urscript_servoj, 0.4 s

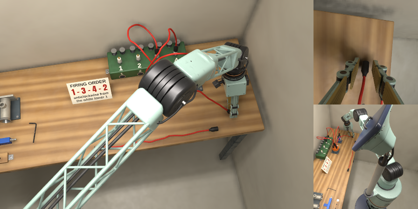R joints -6 73 60 -22 56 55, 1011 -10 36, -7 -33 -94, -56 -77 31, 38. Torso joints 258. Base. Camera 405 -205 1438, 24 29 -93, 77 -64 0
servoj([-0.0998, 1.2666, 1.0428, -0.3923, 0.9818, 0.9584])
rq_move(200)
set_torso([0.258])
set_base([0.000, 0.000, 0.0000])

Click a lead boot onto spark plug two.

servoj([-0.0977, 1.2628, 1.0511, -0.3883, 0.9701, 0.9569])
rq_move(255)
